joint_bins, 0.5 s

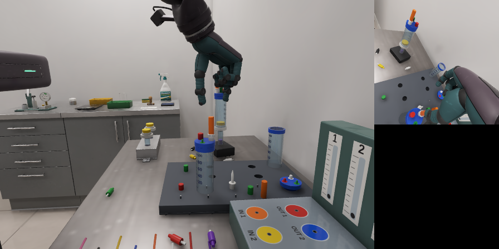R joints 27 51 46 102 -30 13 -21, 562 154 235, -1 1 -100, 67 74 0, 37, tips 15 11 125, 15 82 125, 7 44 74, -10 40 66, -21 39 59. Torso joints 882. Base. Camera 594 -337 290, -19 95 -23, 98 19 -3

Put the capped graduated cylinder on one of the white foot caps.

42 96 27 149 173 82 192 99 128 128 128 128 128 128 128 128 128 128 128 128 128 128 128 128 128 128 128
